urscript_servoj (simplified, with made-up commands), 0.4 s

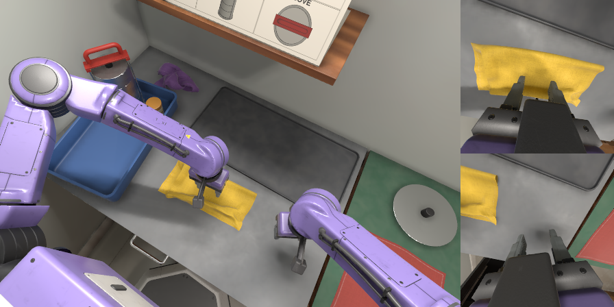R joints 134 36 40 120 -48 -67 50, 423 -158 96, 0 1 -100, 50 -86 0, 50. L joints 109 32 59 113 -60 -77 105, 427 92 44, -1 0 -100, 14 -99 -1, 50. Torso joints 684. Base. Camera 219 -79 798, 40 22 -89, 55 -84 4
right: servoj([2.3435, 0.6276, 0.6931, 2.1025, -0.8336, -1.1721, 0.8697])
right: rq_move(120)
left: servoj([1.8999, 0.5572, 1.0325, 1.9692, -1.0509, -1.3521, 1.8291])
left: rq_move(120)
set_torso([0.684])
set_base([0.000, 0.000, 0.0000])

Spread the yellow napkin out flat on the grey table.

right: servoj([2.3427, 0.6275, 0.6927, 2.1026, -0.8348, -1.1711, 0.8697])
left: servoj([1.8628, 0.5569, 1.0043, 1.9702, -1.1300, -1.2983, 1.8217])
set_base([0.000, 0.000, 0.0002])
